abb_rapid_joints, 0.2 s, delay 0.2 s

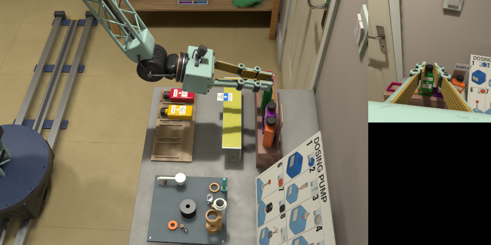R joints 6 62 94 -8 -54 3, 1185 -92 223, 98 0 -21, 0 -100 1, 24. Torso joints 166. Camera 1080 -990 1204, -10 60 -80, 99 8 -6
MoveAbsJ [6.3,61.9,93.7,-7.5,-53.8,2.9], vmax, fine, tool0;
g_MoveTo 24.3;
Set_torso [166.3];

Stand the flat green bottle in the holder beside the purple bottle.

MoveAbsJ [6.5,63.4,92.5,-7.8,-56.2,3.4], vmax, fine, tool0;
g_MoveTo 19.9;
